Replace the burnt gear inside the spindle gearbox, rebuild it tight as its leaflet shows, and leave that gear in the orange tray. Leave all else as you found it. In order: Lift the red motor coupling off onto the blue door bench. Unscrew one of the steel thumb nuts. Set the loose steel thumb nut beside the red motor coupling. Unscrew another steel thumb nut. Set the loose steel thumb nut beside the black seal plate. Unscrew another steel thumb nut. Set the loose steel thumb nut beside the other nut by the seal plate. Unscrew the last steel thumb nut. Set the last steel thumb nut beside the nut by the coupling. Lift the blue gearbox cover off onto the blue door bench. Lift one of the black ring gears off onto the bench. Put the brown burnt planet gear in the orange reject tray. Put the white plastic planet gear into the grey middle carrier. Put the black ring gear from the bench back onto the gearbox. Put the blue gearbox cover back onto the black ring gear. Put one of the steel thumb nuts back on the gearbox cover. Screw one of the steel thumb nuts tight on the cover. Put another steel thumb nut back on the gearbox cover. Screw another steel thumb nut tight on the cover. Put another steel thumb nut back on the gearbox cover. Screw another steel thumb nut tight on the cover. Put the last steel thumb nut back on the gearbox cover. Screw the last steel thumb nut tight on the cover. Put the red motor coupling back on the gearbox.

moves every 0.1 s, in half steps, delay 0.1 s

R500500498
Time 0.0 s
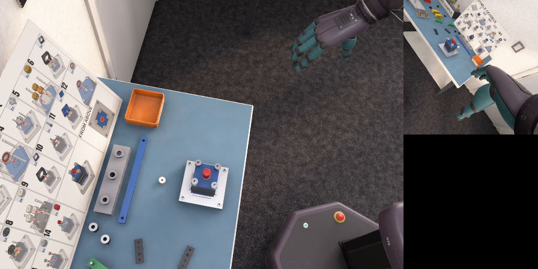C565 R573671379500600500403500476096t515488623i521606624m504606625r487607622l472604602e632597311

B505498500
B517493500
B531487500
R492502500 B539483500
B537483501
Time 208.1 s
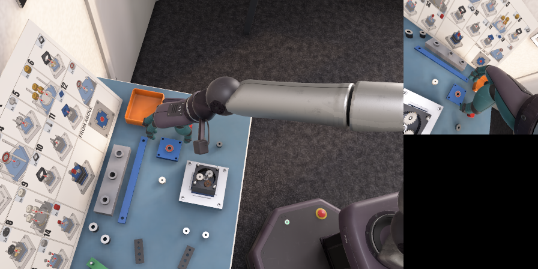C565 R487710348500600500402500519068t515505625i524588625m506588625r490540566l479539560e588617317

R523442478
R549442449
R573464421
R589486401
R592496398500498500500
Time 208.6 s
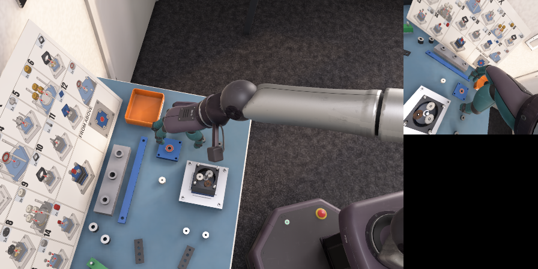C565 R495702339500600500402500519068t515505625i524588625m506588625r490540566l479539560e595612310

R583500410
R567502430
R543502456
R523502478
hold
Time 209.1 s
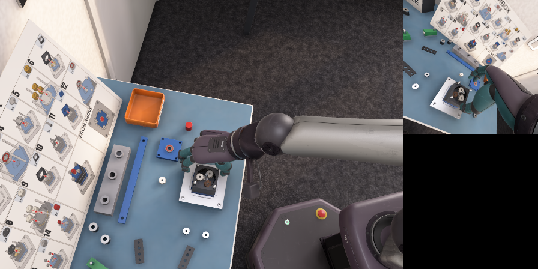C565 R509702324500600500402500518068t515505625i524588625m506588625r490540566l479539560e609606298

hold
hold
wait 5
R502520500
R500540500
R502558500
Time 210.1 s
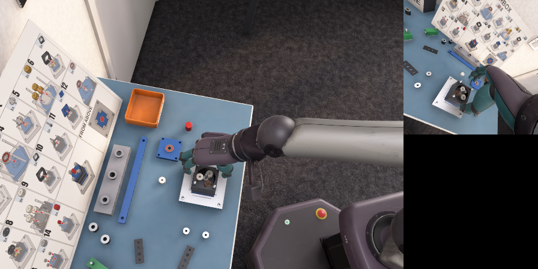C565 R510703323500600500402500518068t515505625i524588625m506588625r490540566l479539560e609606297

R500560500
R502548498500502502500
R502532498
R502518498
hold
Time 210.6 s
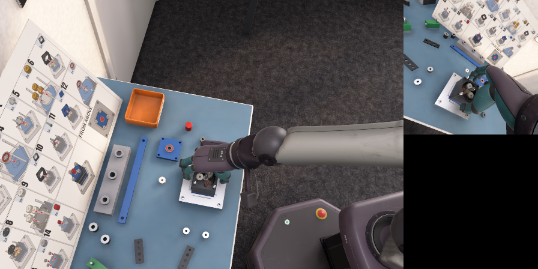C565 R510714323500600500402500519068t515505625i524588625m506588625r490540566l479539560e604607301

hold
Rt500505500i500494500m500495500
hold
Rm500495500
Rt500504500i500495500m500495500
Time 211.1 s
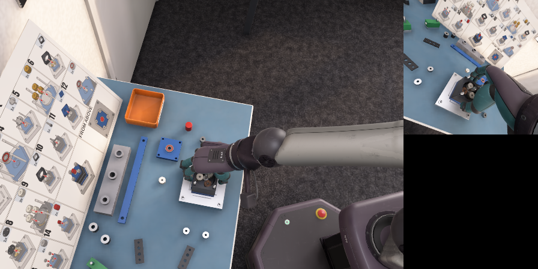C565 R510714323499600500402499519060t515509625i524583625m506584625r490540566l479539560e604608302

Rt500504500i500495500m500495500
Rt500504500i500495500m500495500
Rt500499500i500500501m500495500
Rt500502500i500499500m500499500
R502498500t500507500i500497500m500498500r500500499l500500499
Rt500512499i500494499m500496499r500500497l501500497
Rt500512499
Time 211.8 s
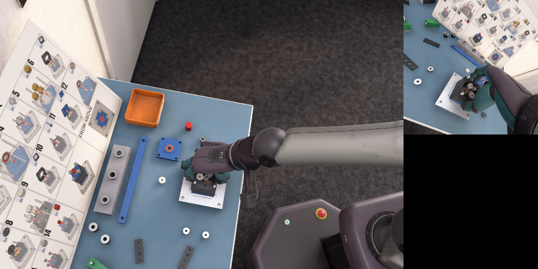C565 R510714323499600500402500519053t515512625i524579626m506579625r490540565l478539559e604608302

Rt500513499i499493499m500494499r500500497l501501497
Rm500493499r500500497l501501497
Rt501512499
Rm500494499r500500497l500500498
Rr500501497l500500498
hold
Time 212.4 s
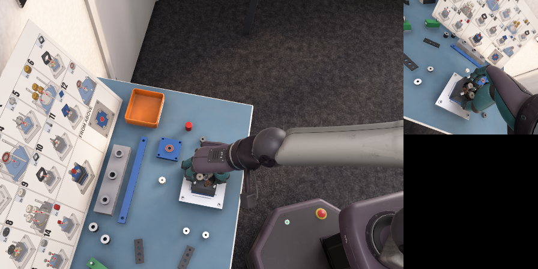C565 R510714323499600500402500519051t515512625i524579625m506579625r490540561l479540554e604608301

Rr500501497l500501498
hold
R502498502
Rr500501499l500501499
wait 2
R502492500
R502484500
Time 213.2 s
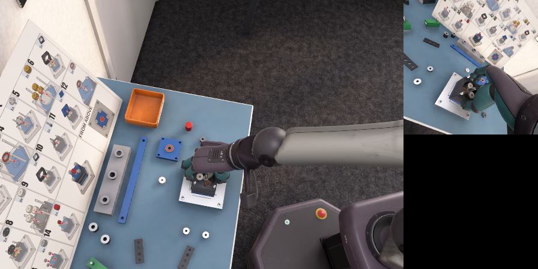C565 R510714323500600500402500519051t515512625i524579625m506579625r490542556l478542551e604608302

R500472500
R500464500
R502458500
R502454500
R502454500
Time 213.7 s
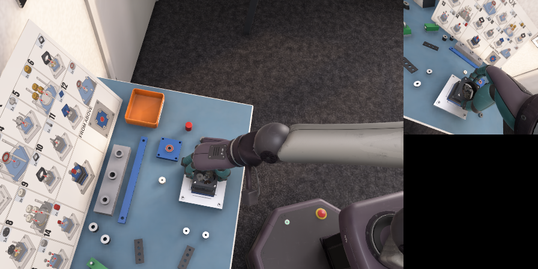C565 R509709323499600500402499519051t515512625i524579625m506579625r490542556l478542551e606607300

R498454498
R476460485
R447464467
R414476448
R391486433
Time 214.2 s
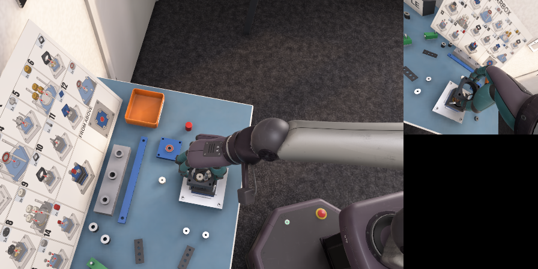C565 R505700320499600500402500519051t515512625i524579625m506579625r490542556l478542551e608606297

R378496425
R379506423
R402544438
R433584456
R466612477
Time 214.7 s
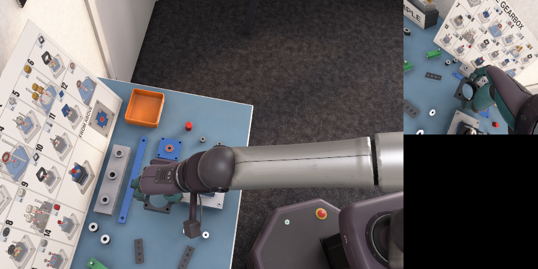C565 R481703306500600500402500519051t515512625i524579625m506579625r490542556l478542551e590611297

R485620491
R498606498
R502586500
R504558501
R504536501
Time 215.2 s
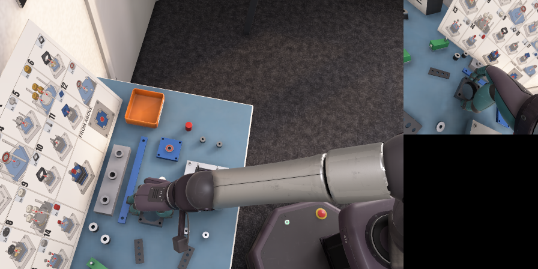C565 R478725304500600500402500519051t515512625i524579625m506579625r490542556l478542551e576618296

hold
R502506500t500509499i500495500m500495499
Rt500503500i500498500m500498500
Rt500499500i500501500m500501500
R502498500t500497500i500503500m500503500
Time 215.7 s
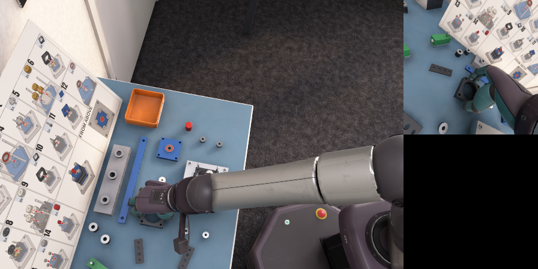C565 R478729304499600500402499519053t515511625i524579626m506579626r490542556l478542551e573620295

Rt500495500i500505500m500505500
Rt500492500i500509500m500509500r500499502l501498502
Rt500495500m500507500r500498506l500498506
Rt500498500i500504500r500500505l500499504
Rr500499503l500499503
Rt500501500r500500502l500500502
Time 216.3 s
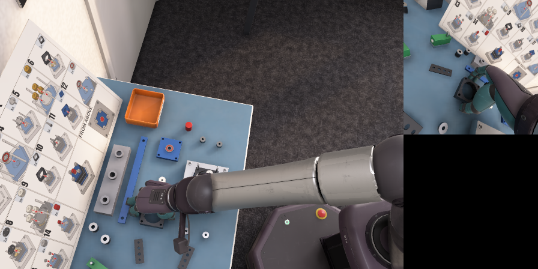C565 R478729304499600500402499519069t515504625i524588626m506588625r490541561l478540555e573620295

hold
Rr499501503
Rr500500502l501500502
Rr500500502
hold
R502486500r500499501l500500501
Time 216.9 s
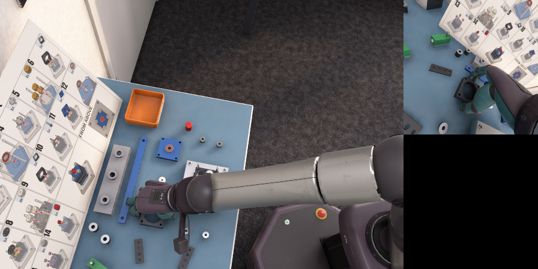C565 R478729304499600500402500519068t515505625i524588626m506588625r490541565l479539559e573620295

R502464500
R502448500
R502448500
R502462500
hold
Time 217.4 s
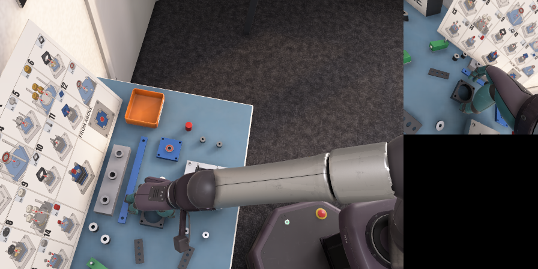C565 R478721304499600500402499519068t515505625i524588626m506588625r490540566l479539559e577617296

R502490500
hold
hold
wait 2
Rt500498500i499503500m500495499
Rt500493500i496509500m499478490
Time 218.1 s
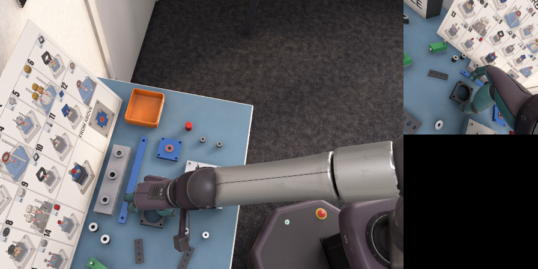C565 R478720304499600500402500519068t515505625i524588626m506588625r490540566l479539559e578617296

Rt500487499i493514499m499463472
Rt500485498i493514498m500463459
Ri495509498m501477461
hold
Rm501498490
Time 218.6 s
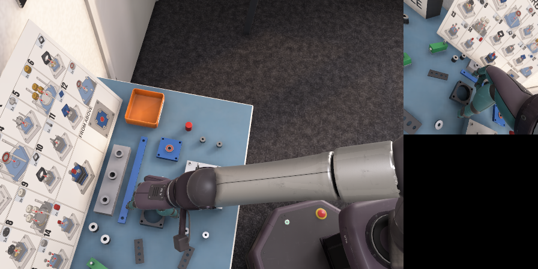C565 R478720304499600500402500519071t515490623i516605624m505545585r490540566l479539559e578617296

Rm500500496
hold
R502486500t500515502i500491502
R502450500t500517502i500488502e523488509
R505416503500510500500t500515501i500488501
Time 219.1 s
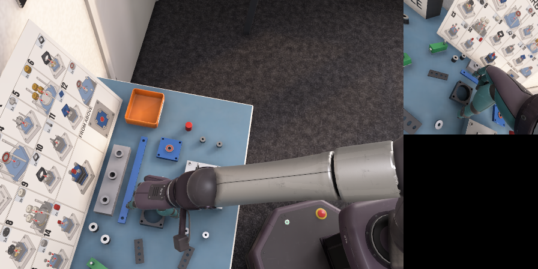C565 R478719304499600500402500519062t515495624i515601625m506544574r490540566l479539559e578616296

R518398510500532500500t500511500i500488500
R532406514500562498500t500511500i500489500
R545436519500590498500t500513500i500488500
R554464525500610500500t500512500i500488500
R559484530502622500500t500509500i500488500e500504427
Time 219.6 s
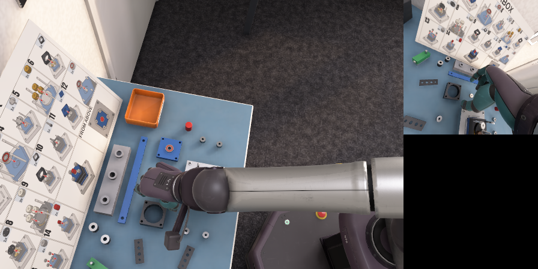C565 R483703306501600499414501552033t515515625i515582626m506544574r490540566l479539559e587612287

R561492532502628500500t500509500i500488500
R563496533504630501500t500509500i500489500
R563498533502630498500t500503499i500495499
R563500531502630498500i500498500
R563500531500630498500t500502499i500497499
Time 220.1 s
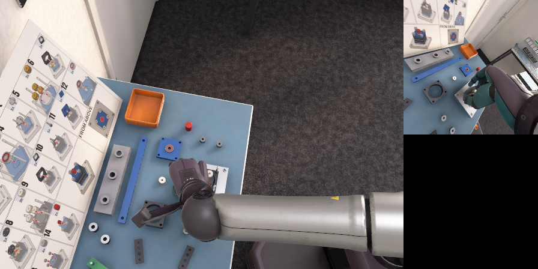C565 R496701313499600499487501599014t515526624i516567625m506544574r490540566l479539559e584614275

R563502531500630498500t500507499i500493499m500500499r500501499l500500499
R563502531500626498500t501512498i501489497m500500497r500500497l501500497
R560508528500618498500t500498501i499502501m500500501r500500501l500499500
R551512522498602498500t500497501i499504501l500500501
R534512515498568498500m500500502r500500502l500500502
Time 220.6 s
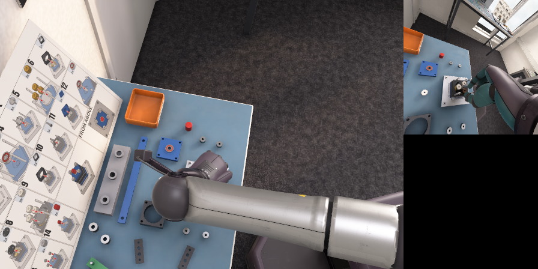C565 R508702318498600500568501573006t516532624i516562625m506543573r490540565l479539558e573621272

hold
hold
hold
hold
hold
hold
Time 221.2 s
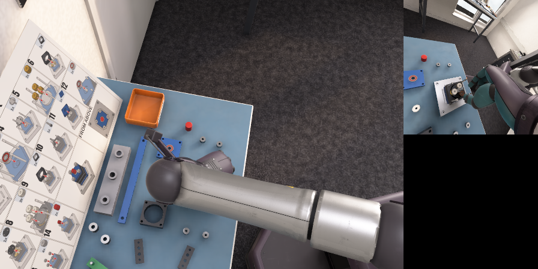C565 R511703320499600500583501556010t515529624i515565625m506543574r490540566l479539560e569624273

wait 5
R504512501
R504526501500500498500
R504536501
R502536500
R502534500
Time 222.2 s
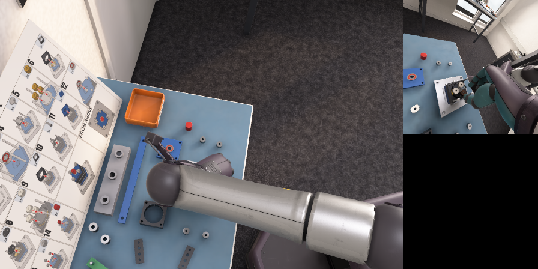C565 R511707320500600500583500556010t515529624i515565625m506543574r490540566l479539560e567625273

R502534500
R502528500
R502520500
R502510502
hold
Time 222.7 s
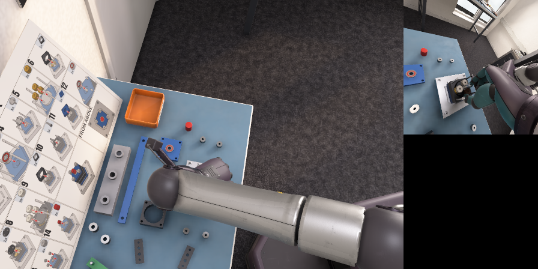C565 R511713320501600500583500556010t515529624i515565625m506543574r490540566l479539560e565627272

hold
R502500500t500505500i500496500
hold
hold
Rt500504500i501496500
Rt500501500i500499500
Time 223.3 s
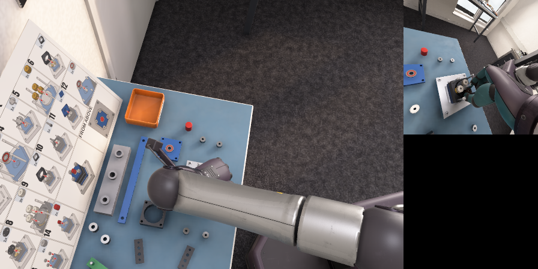C565 R511713320500600500583500556005t515532624i515562625m506543574r490540566l479539560e565627272

Rt500505498i501495498m500500498r500501498l500500498
Rm500500497r500500497
Rt500507498i501494498m500500497l501500497
Rm500500497r500500497
Rt501506499m500500497r500500497l501501498
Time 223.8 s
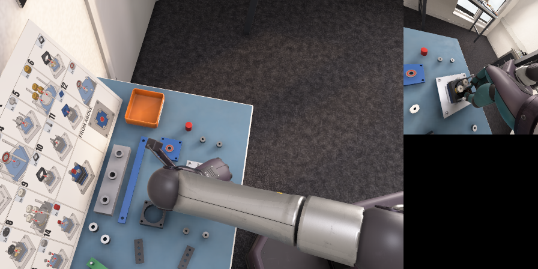C565 R511713320500600500583500556004t515533624i516560625m506544572r490540564l479539557e565627272

Rm500500497l500500498
Rm500500497r500501498l500500498
hold
R502496500e503496507
R502490500m500500499r499501498l500501499
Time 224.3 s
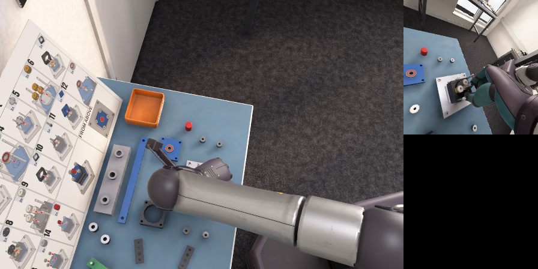C565 R511713320500600500583500556003t515534624i516560625m506544567r491541560l479540554e565627272

R502484500
R502480502
R502474502
R502466502
R502456500
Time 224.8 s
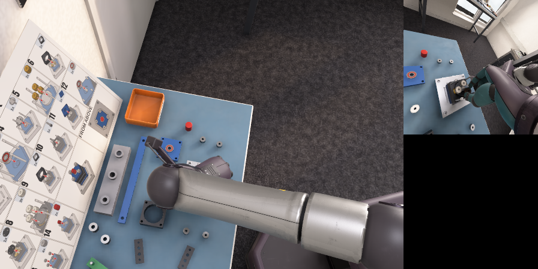C565 R511710320500600500583500557003t515534624i516560625m507544567r490542559l478541553e566626273

R502450498
R502456498
R502472500
hold
hold
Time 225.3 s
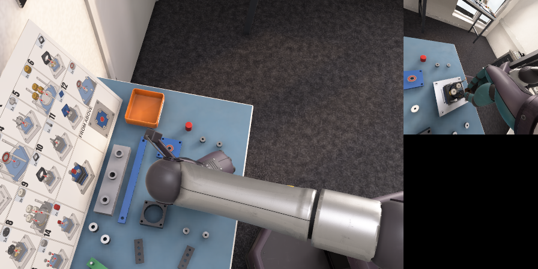C565 R511702320500600500583500556003t515534624i516560625m507544567r490542559l478541553e569624273

hold
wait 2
Rt502506498i500495499
hold
hold
R480496529500466502500
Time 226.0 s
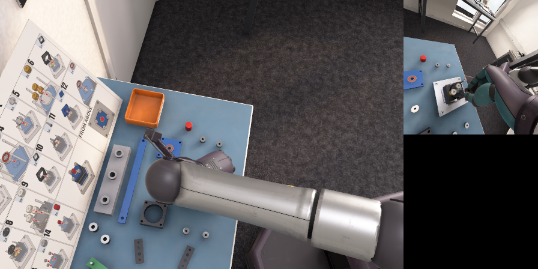C565 R511702320500600500583500556003t516534624i515561625m507544567r490542559l478541553e569624273

R458496559500430502500
R439496590500398502500
R428496604500382500500
R423496609502372500500
R421496611502368500500
